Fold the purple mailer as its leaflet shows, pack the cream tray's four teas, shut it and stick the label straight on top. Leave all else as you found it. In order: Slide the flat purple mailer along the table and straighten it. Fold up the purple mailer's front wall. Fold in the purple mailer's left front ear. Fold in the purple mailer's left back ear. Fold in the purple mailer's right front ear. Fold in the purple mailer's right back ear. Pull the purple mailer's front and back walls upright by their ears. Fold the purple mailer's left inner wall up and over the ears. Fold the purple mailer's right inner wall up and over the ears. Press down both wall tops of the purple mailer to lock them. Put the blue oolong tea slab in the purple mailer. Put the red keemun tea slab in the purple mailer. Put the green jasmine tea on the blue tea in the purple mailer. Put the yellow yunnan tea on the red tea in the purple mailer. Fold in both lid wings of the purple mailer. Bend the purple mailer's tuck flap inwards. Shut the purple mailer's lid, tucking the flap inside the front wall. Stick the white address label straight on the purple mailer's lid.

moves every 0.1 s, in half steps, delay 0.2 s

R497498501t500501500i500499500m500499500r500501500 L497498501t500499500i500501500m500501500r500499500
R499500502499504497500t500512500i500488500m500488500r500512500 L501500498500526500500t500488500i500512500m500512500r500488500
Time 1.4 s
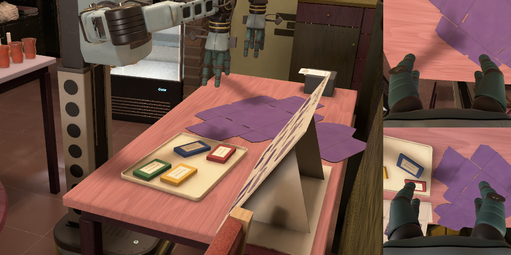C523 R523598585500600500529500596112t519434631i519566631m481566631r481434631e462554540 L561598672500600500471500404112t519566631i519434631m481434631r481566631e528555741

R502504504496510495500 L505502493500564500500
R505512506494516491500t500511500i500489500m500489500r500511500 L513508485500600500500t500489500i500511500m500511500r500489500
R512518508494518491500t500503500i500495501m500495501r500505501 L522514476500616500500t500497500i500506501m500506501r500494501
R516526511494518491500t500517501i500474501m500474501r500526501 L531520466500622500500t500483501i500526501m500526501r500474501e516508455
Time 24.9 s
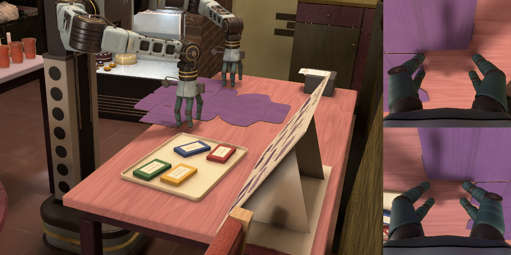C523 R504638600507600498535499594072t519454631i519542631m481539632r481461632e430567575 L547638711506600497536501593087t519554632i519451632m481446631r481554631e507571780

R568490528518408457500i500501500e502514501 L390492458508552491500t500490500m500511500r500489500
R586492533518406457500 L376498448508568488500t500489500i500509500m500512500r500488500
R596492537518406457500i500499500m500501500 L363500441508574488500t500490500i500505500m500510500r500490500
R597494538519406455500r500499500 L353502435510576490500t500496500i500505500m500504500r500495500
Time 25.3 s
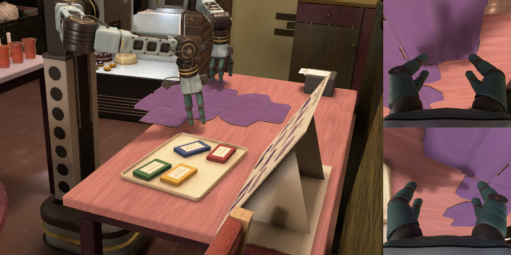C523 R511634604523596515490487599110t519437631i519563631m481561631r481439631e426568573 L533634706509600499549497587072t519546631i519458631m481455631r481545631e507569780

R591496537519406455500 L346502430510576490500i500501500r500499500e532502415
R578498532520406453500 L345502429511576488500t500495499i500509499m500508499r500492499e533498386
R558506525520414458500 L349502430509576487500t500498500i500501500m500502500r500498500
R535522517516432467500 L356502434509576487500t500493499i500510499m500510499r500490499
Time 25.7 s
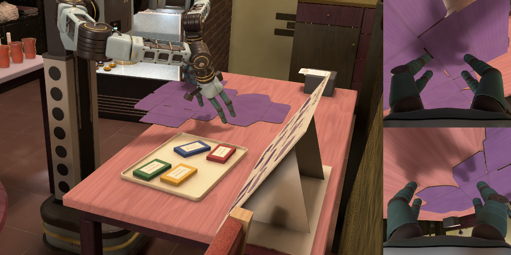C523 R528633610530586541436487575108t519438631i519562631m481562631r481438631e436574578 L510634695516599499581487557059t519538632i519463631m481462631r481538631e511570770

R518536510510456478500 L370504439510576490500t500501500i500497500m500498500r500502500
R505540506505476486500 L386504447510576490500t500501500i500497500m500498500r500502500
R499536504 L408504458510574490500
R498528503 L434504469508572488500
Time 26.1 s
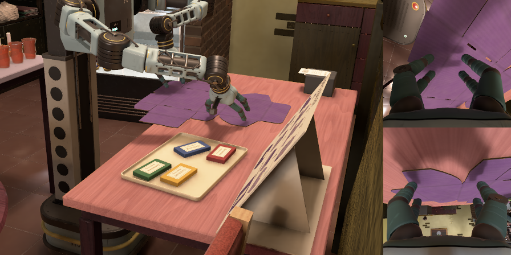C523 R536635614524575561408497540108t519438631i519562631m481562631r481438631e447582587 L486635683523597496596478515048t519533631i519469631m481468631r481531631e515570747

R496524502 L459512482507560490500
Rt500501501 L481524492503538492500
Re498518506 L495536497500518493500
Rt501502501 L498540499497506493500
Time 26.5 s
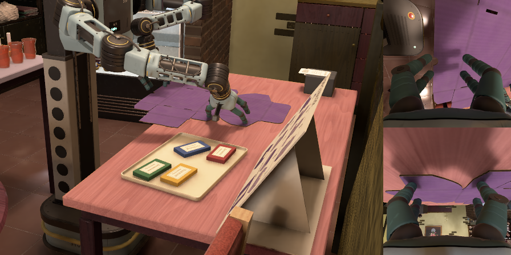C523 R536638614524574563407500536109t518437630i519561631m481562631r481438631e449584590 L472635676528596491592471473055t519536631i519465631m481465631r481535631e513569731

Rt502502501 L504534498497500493500
Ri500501501 L513520495
L520508492
Rt503502501 L526498491
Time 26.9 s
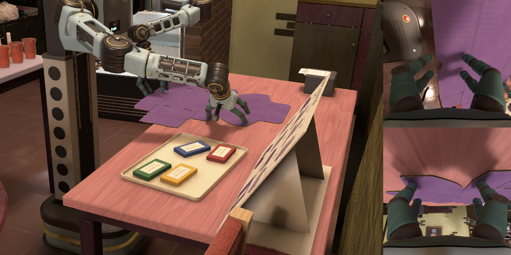C523 R536638614524574563407499536109t517437631i519562631m481562631r481438631e448585590 L472642676531594488588467466055t519536631i519465631m481465631r481535631e512571729

L520490492
L513478495
R498524503500500500500t503502501 L509464497
Ri500501500 L511446495i500503500m500503500
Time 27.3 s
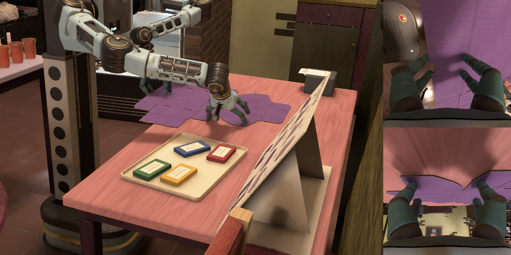C523 R536638614524574563407499536109t517438631i519562631m481562631r481438631e449585590 L475642675532594488588466466057t519536631i519463631m481463631r481535631e513571730

Rt503503501 L516422494i500504500m500504500
L528394488i500505500m500505500
Rt504503501 L543376484t500501500m500504500r500502500
Rt504503500 L560368476m500505500
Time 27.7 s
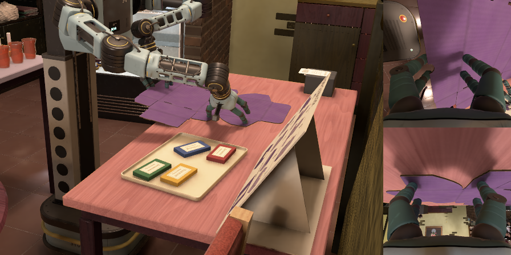C523 R536638614524574563407500536109t518438631i519562631m481562631r481438631e449585590 L476634674532594488588466467059t519536631i519461631m481461631r481535631e513566732

R496524502i500500499 L577372470t500505500i500501500m500501500r500505500
L590382465
R496524502 L601394460i500499500m500499500
L612408454
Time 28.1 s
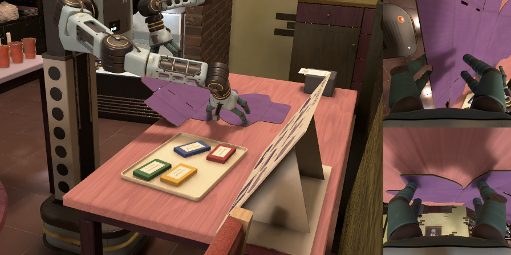C523 R536638614524574563407500536109t518438631i519563631m481562631r481438631e449585590 L485612671531594488588466467059t519537631i519462631m481462631r481537631e514556738

Ri500500501 L625422450t500503500i500496500m500496500r500504500e494470505
L631440447m500496500r500503500
Ri500499501 L637456446498500496500i500497500
Rt503503502i500499501 L640474446496500495500i500498500m500498500
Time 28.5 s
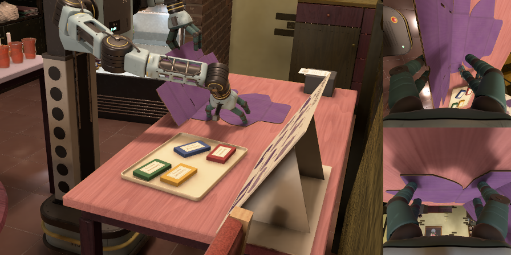C523 R536638614524574563407500536109t519438630i519563630m481562631r481438631e448585590 L503596664531594488588467466065t519541631i519460631m481460631r481540631e513551741

L640488446496500492500
L637502446497500491500
L629514448497500491500i500501500m500501500
Ri500498501 L616528452497500491500
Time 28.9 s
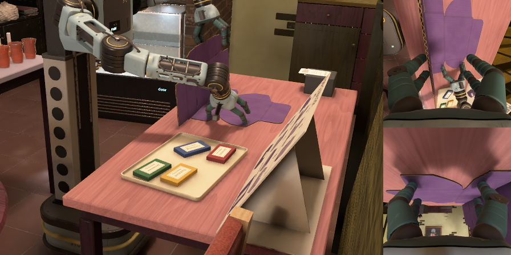C523 R536638614525574563407501536109t519438631i519563631m481562631r481438631e448585590 L527590655532594488588466467072t519543631i519455631m481455631r481542631e512550737

L601536460497500491500i500502500m500502500e490518454
L584542466496500492500e491520457
L568542472496500492500i500503500m500503500e492520463
Rt503502500i500497502 L559544475e490522466
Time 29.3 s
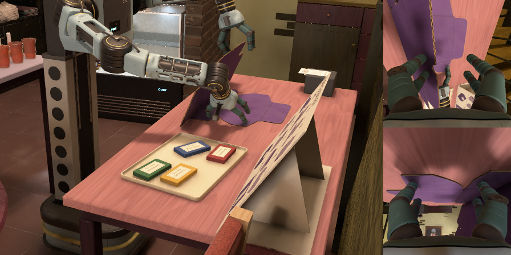C523 R536638614525574563407501536109t519438632i519563631m481562631r481438631e448585590 L547593647535593487587462467072t519543631i519455631m481455631r481542631e511553728

L549542478
L539534483498500496500m500503500
L515514493i500503501
Rm500502499 L472480509500500500500
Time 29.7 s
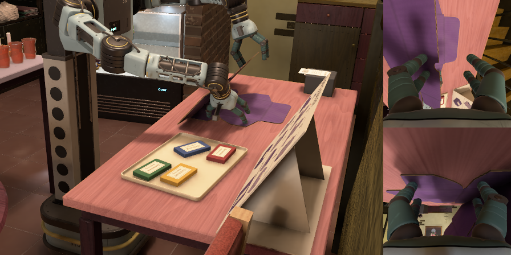C523 R536638614524574563407500536109t519438631i519563631m481561631r481438631e448586590 L558600643538592486586460467071t519543631i519456631m481456631r481542631e509556721

Ri500496501 L427450528502500504500
Rm500503499 L388436542503500507500m500502501
L369440553504500508500t500498500i500502500m500504500r500497500
Ri500496501m500501500 L362456555504500508500t500494500i500507499m500509500r500490500e512468564
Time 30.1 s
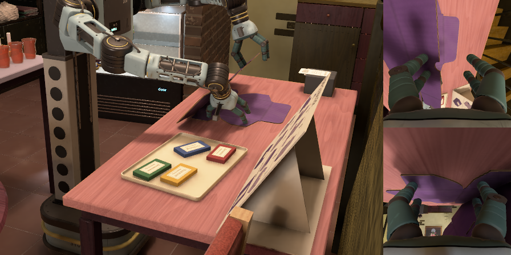C523 R536638614524574563407500536109t519438631i519563631m481561631r481438631e448586590 L556598644538591485586460468069t519543631i519458632m481458631r481542631e510556723

Rm500499500 L366476553504500508500t500494500i500508499e507474556
Rm500499500 L374492552504500508500t499500500i500499500m500498500r500501500
L390504546t500503500i500496500m500494500
L418508533
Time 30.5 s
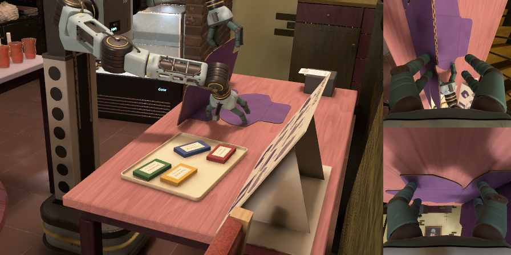C523 R536638614524574563407500536109t519437631i519562631m481563631r481438631e448585590 L533590652535593486587462467060t519539631i519463631m481464631r481536631e512550735

L446508521m500497500
Rt503504502 L472506509502500504500
hold
Ri500496502
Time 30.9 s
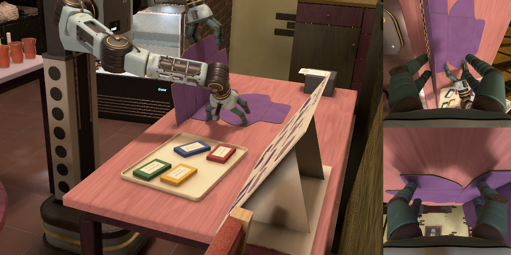C523 R536638614524574563407500536109t519437631i519562631m481562631r481438631e448585590 L517590659533593487587464467066t519541631i519459631m481459631r481540631e513549740

hold
hold
L500500500
hold
L501502498
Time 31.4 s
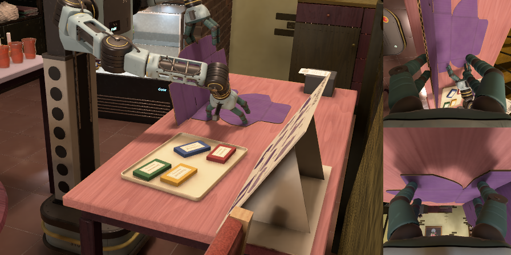C523 R536638614524574563407500536109t519438631i519563631m481562631r481438631e448585590 L516591659532594488588466466066t519541631i519459631m481459631r481541631e513550740

Rt503504501
Ri500495502
Rt503504500
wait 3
R493502495 L485508507502500501500t500495500i500505500m500505500r500495500
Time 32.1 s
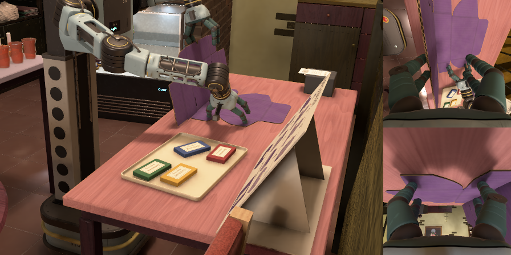C523 R536638614524574563407500536109t519438630i519563631m481562631r481438631e449585590 L516591659532594488588466466066t519541631i519459631m481459631r481541631e513550740

R489480485t501510501i500492501m500494500r500506500 L468516514502500504500
R477466452t500515501i500488500m500488500r500512500 L442526523t500495500i500505500r500495500
R466456423m500488500e476496478 L422530531502500504500t500496500i500506500m500506500r500494500
R456460406499506502500t499504500i500492499m500489500r500511500e473498476 L412532536500500500500t500485497i500524495m500523495r500477495
R455468408498512506500t499504500i500498499m500496500r500504500 L411534538t500495500i500505500m500505500r500495500
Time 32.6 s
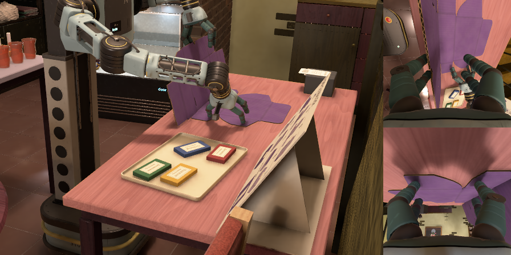C523 R535636611524574563407499536094t520446631i519556632m481557631r481443631e447585588 L512593661530595488588468466058t519537631i519463631m481463631r481537631e513550741

R459476423495526514500i500497500m500495500r500504500 L414538536498500496500t500496500i500506500m500506500r500494500
R463480441491538520500t500503500i500496500m500497500r500503500 L417544535498500496500t500503502i500494502m500494502r500507502e500502490
R461482458488546524500t500512499i500479499m500479499r500521499 L420552535499500494500t500502501i500496501m500496501
R458482469488548524500t500501500i500497500m500499500r500502500 L423556534499500494500t500501500m500497500r500503500
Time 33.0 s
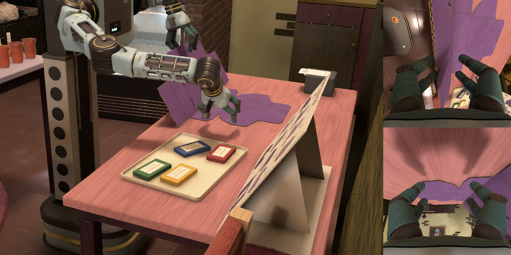C523 R528630595526576560409497542080t518453631i519549631m481548631r481451631e440584583 L497599666531594488588466466039t519529631i519474630m481473630r481526630e513552741

R458484480490548525500 L427564532
R456486489489550526500 L433568529498500499500
R456492501488554528500t500497500 L439574526
R451496515486560531500 L444578524
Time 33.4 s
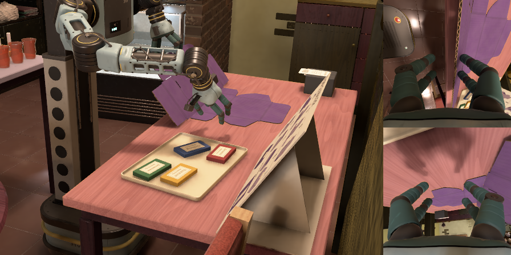C523 R522628588530583547426489566068t518457631i519541632m481541631r481459631e430580576 L484608672535593487587463467044t519530631i519471631m481470631r481530631e513553737

R432502535485570536500 L450582523
R411510555483580542500 L455586520
R392516571481588545500 L464588517
R386520577481592545500 L472586512
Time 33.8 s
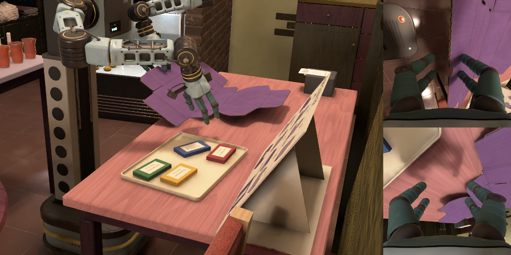C523 R513627589527592530456485588074t518454631i519545631m481545631r481455631e421577573 L474622675535593487587462467044t519530631i519470631m481470631r481530631e513559730

R400518567481590545500e503492499 L483578510
R426514551482584543500 L488566506
R457508531487558532500 L492544504500502500500
R481504516495530518500
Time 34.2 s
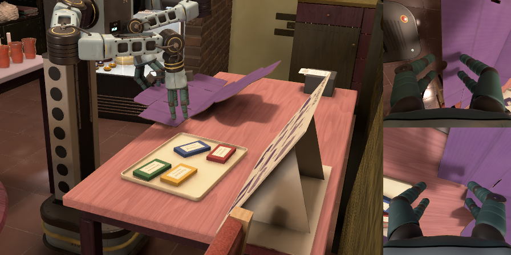C523 R494630600513599507510491599075t518454631i519545631m481545631r481455631e415575571 L469637677535593487587462467044t519530631i519470631m481470631r481530631e511566725

R493500507 L498506503
R496498502501502503500
hold
hold
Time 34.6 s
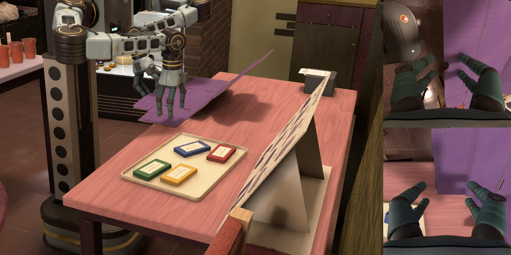C523 R489631603500600501536500593075t518454631i519545631m481545631r481455631e419575572 L468642678535593487586463466044t519530631i519470631m481470631r481530631e510569723

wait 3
R499500504
L499500504
hold
hold
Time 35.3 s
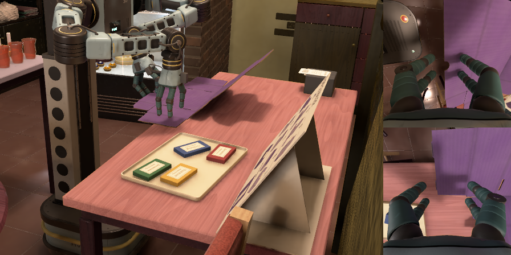C523 R489631603500600501536500593075t518454631i519545631m481545631r481455631e419575572 L468642678535593487586463466044t519530631i519470631m481470631r481530631e511569723

hold
R512502532t500494500i500507500m500507500r500493500 L512500496501500503500t500505500i500494500m500495500r500506500
R527506567t500488500i500513500m500513500r500487500 L527502489
R546512612 L542504485502500504500m500495500
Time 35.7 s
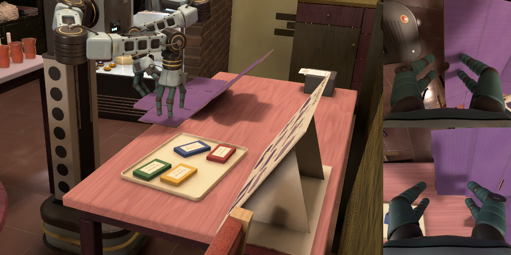C523 R489632604500600501536500593075t518454631i519545631m481545631r481454631e419575572 L468643678535593487586463466044t519530631i519470631m481470631r481530631e511569723

R557516639 L544506486502500504500
R556520641e612522560 L531504490
R548522621t500499500e592516557 L515502496
R529524578 L503500499499500502500
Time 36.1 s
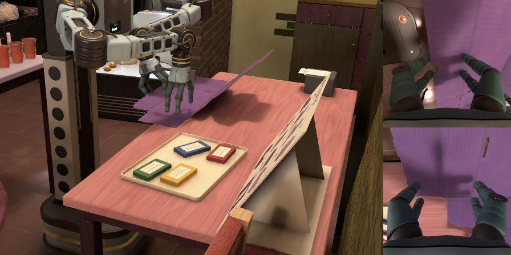C523 R497634622499600500536500593098t518443631i519557632m481557631r481443631e432578577 L474643676533594488587465466054t519535631i519465631m481465631r481535631e512568728

R513528538
R502532511
R499532502 L500494500
R499528502 L503470499
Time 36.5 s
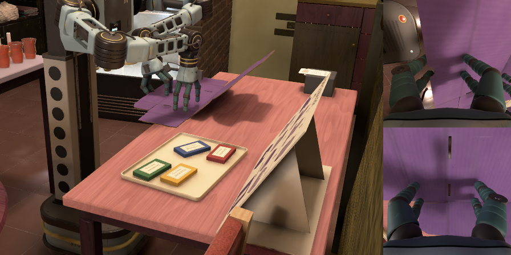C523 R501638635499600500536500593099t518442631i519558632m481558631r481442631e444581585 L476644675532594488588466466055t519535631i519464631m481464631r481535631e513568729

R499522502 L508444498
R499520502 L522428493
Rr500501500 L535426488
L550432481i500502499m500503500
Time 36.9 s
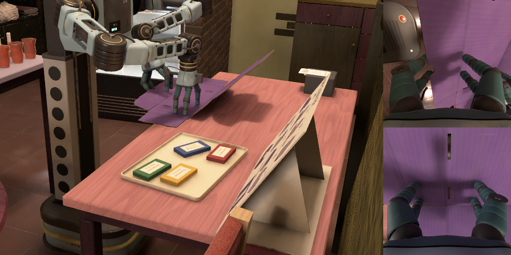C523 R502641635500600501536499593100t518441631i519557631m481558631r481441631e444583585 L476638675532594487588466466056t519535631i519463631m481463631r481535631e513566730

Ri500501499 L560442476i500503499
Rr500502500 L571458471i500504499m500504500
L578474469i500505500m500505500
Ri500502500 L578494469i500506500
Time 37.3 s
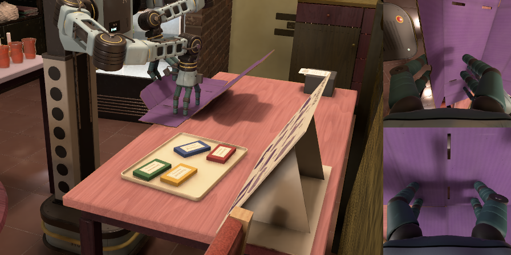C523 R502641635500600501536499593100t518441631i519557631m481558631r481441631e444583585 L484627672532594488588466466058t519535631i519461631m481462631r481535631e514559736

Rt501502500m500501500r500502501 L574510471m500506500
L559520478i500506500m500506500
L543522484
Rr500503501 L527518489e499500497
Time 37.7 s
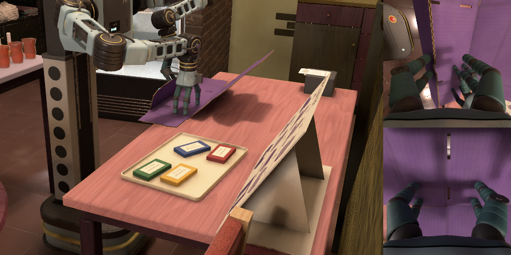C523 R502641635500600501536499593101t518441631i519558631m481558631r481441631e444583585 L497626667531594488588467466055t519535631i519464631m481464631r481535631e514559740

Rt500502501 L516510494e499498497
Rm500501500 L500492500
L491472506500500500500t500506500i500497500m500498500r500506500
Rt500503501 L507458507506500516500i500496500m500496500
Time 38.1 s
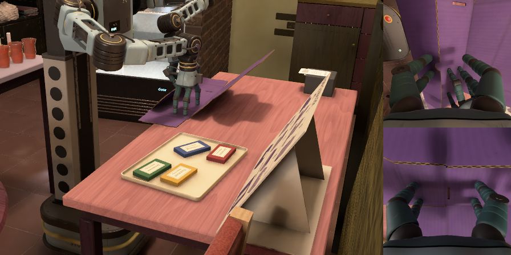C523 R502641635500600501536499593101t519441630i519558631m481558631r481441631e444583585 L501628665531594488588467466054t519535631i519465631m481465631r481535631e514559740

Rr500503502 L533454508513500534500i500495500m500495500
L549460527516500550500i500496500m500497500
L551470553511502554500m500498500
Rr500503501 L547484584499502543500
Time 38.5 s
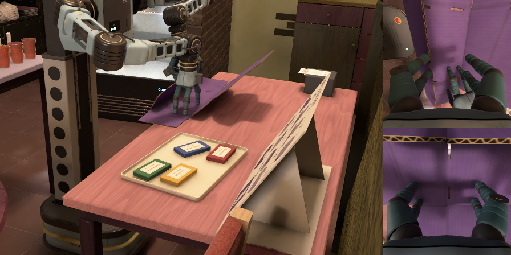C523 R502641635500600500536500593101t519442631i519558631m481558631r481441631e444582585 L503622667520598492591478465064t519541631i519460631m481460631r481540631e514558742

L544496606488502528500
Rt500502501 L541504623480500515500
Rr500504501 L540506632478500511500e447522668
L536510634476500510500e428518660
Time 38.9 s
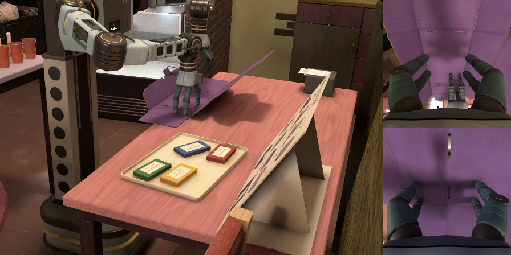C523 R502641635500600500536500593100t519442631i519558631m481558631r481441631e444582585 L510619681496599491593500463066t519541631i519459631m481459631r481541631e514561759

L529518630479500510500e416516646
L517542626480500508500
Rt500503501 L506562621483500507500
L499562597488500506500
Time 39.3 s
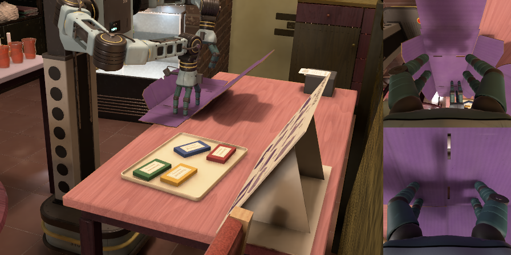C523 R502641635500600500536500593100t519442631i519558631m481558631r481441631e444583585 L516621704491597476593500463066t519541631i519459631m481459631r481541631e503565787

L496546563492500504500
L497524529496500502500
Rm500502501r500505501
hold
